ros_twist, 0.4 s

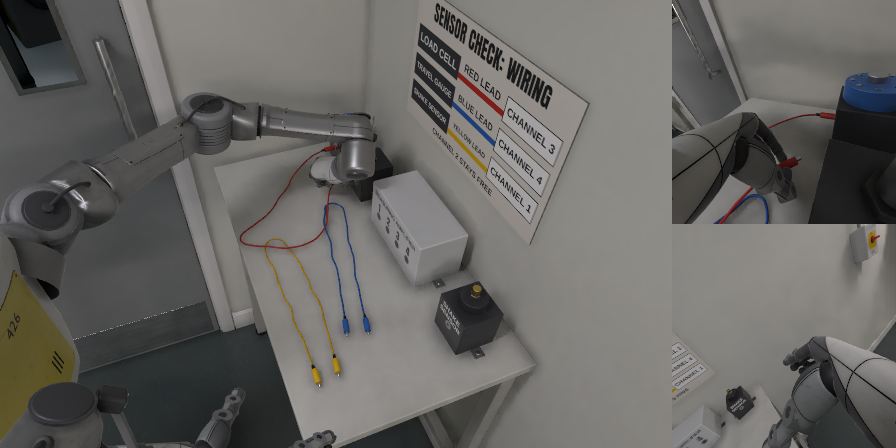R 470 -79 328, 45 74 -50, 84 -55 -5, 104, tips 9 -10 133, 25 112 135, 7 113 135, -11 113 131. L 574 680 40, 21 37 -90, 88 -47 1, 0, tips 18 -39 122, 19 -63 123, 7 -47 73, -11 -44 65. Camera 525 -321 894, 4 70 -71, 100 -6 0

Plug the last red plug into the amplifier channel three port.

right_twist: {linear: {x: -0.001, y: -0.001, z: 0.000}, angular: {x: 0.00, y: 0.00, z: 0.00}}
right_gripper: {position: 0.104}
right_thumb: {thumb_x: 0.000, thumb_y: 0.000, thumb_z: 0.000}
right_index: {index_x: 0.000, index_y: 0.000, index_z: 0.000}
right_middle: {middle_x: 0.000, middle_y: 0.000, middle_z: 0.000}
right_ring: {ring_x: 0.000, ring_y: 0.000, ring_z: 0.000}
left_twist: {linear: {x: 0.002, y: -0.194, z: 0.088}, angular: {x: -0.05, y: -0.07, z: -0.64}}
left_gripper: {position: 0.000}
left_thumb: {thumb_x: 0.002, thumb_y: -0.005, thumb_z: -0.001}
left_index: {index_x: 0.001, index_y: 0.008, index_z: -0.004}
left_middle: {middle_x: 0.000, middle_y: -0.003, middle_z: -0.012}
left_ring: {ring_x: 0.000, ring_y: -0.002, ring_z: -0.007}
